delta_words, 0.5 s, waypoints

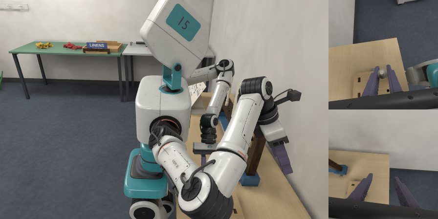R 366 441 488, 50 87 -5, -9 0 -100, 65. L 207 718 656, 0 86 -50, -100 0 1, 22. Base. Camera 958, 1 49 87, 100 -3 0

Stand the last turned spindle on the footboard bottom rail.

L right 3 up 34 away 7 ccw 1 close 21 B500500500
